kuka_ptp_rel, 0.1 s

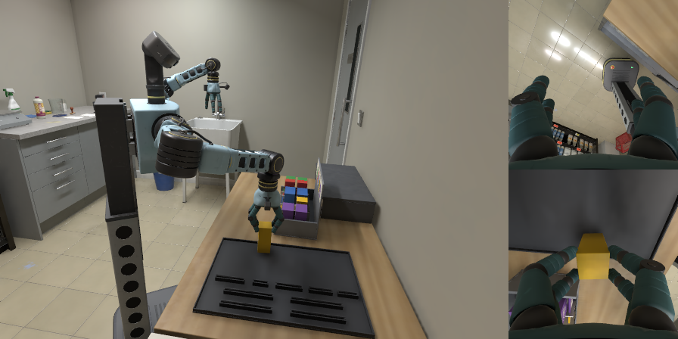R joints 65 105 -78 128 -93 76 50, 315 -416 950, 0 0 -100, -89 45 0, 37, tips 18 -27 130, 19 26 131, -19 27 131, -19 -26 131. L joints 146 72 -114 105 -66 115 -56, 381 359 1221, 0 0 -100, 0 -100 0, 112, tips 19 66 131, 19 -66 131, -19 -66 131, -19 66 131. Torso joints 734. Base. Camera -73 -1109 1431, 41 85 -34, 90 -42 4

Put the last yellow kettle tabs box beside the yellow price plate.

R: PTP_REL {A1 1.21, A2 0.38, A3 2.46, A4 0.25, A5 2.11, A6 2.97, A7 -0.17}
R: GRIP(21.9)
